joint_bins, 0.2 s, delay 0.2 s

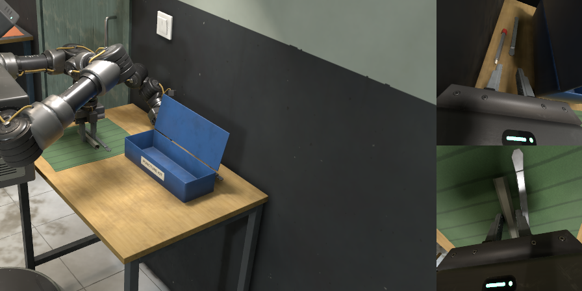R joints 111 -17 -106 92 -67 19 106, 410 108 19, -1 0 -100, 100 7 0, 28. L joints 88 12 -99 58 -30 34 -109, 683 -48 41, 6 -84 -54, -100 -9 3, 30. Torso joints 573. Base. Camera -240 -1473 934, 55 69 -48, 81 -57 10

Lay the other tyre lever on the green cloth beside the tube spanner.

134 147 134 157 127 127 138 65 126 113 125 108 130 134 129 54 129 128 128 128
